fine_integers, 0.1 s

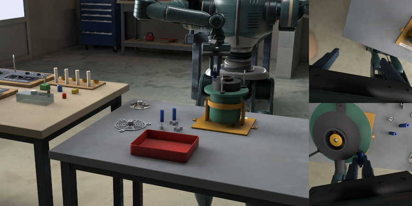R 343 -68 200, 0 0 -100, 21 -98 0, 14. L 299 373 310, 0 0 -100, 0 -100 0, 110. Base. Camera 2080 114 599, -93 -23 -29, -24 97 0
34282,-6797,19979,31246,3247,27,1418,29867,37297,30976,-31410,-36,-27,11000,0,0,0

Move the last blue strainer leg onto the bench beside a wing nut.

34284,-6795,20182,31246,3248,29,0,29867,37298,30976,-31410,-36,-27,11000,9,-4,-2
